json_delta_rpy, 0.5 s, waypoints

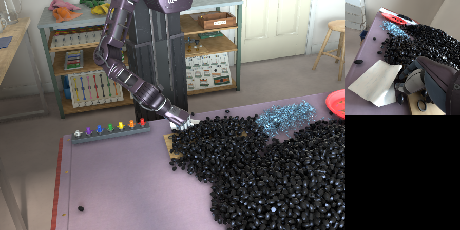R 397 -180 18, -21 26 -94, 79 61 0, 5, tips 13 27 104, 13 52 105, 5 37 63, -8 34 56, -17 33 50. Base. Camera 1402 -781 733, -76 42 -49, 52 85 -7

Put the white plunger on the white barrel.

{"arm": {"position": {"x": 3.4, "y": 15.3, "z": -3.2}, "rotation": {"roll": -1.9, "pitch": -1.8, "yaw": 11.8}, "grip": 0.10, "thumb": {"thumb_x": -1.5, "thumb_y": -3.4, "thumb_z": -0.4}, "index": {"index_x": 0.0, "index_y": 2.0, "index_z": 0.0}, "middle": {"middle_x": -0.1, "middle_y": -0.1, "middle_z": 0.0}, "ring": {"ring_x": 0.0, "ring_y": -0.1, "ring_z": -0.1}, "little": {"little_x": 0.3, "little_y": 0.0, "little_z": 0.0}}, "base": {"forward": 0.2, "left": 0.0, "turn_left": 0.0}}
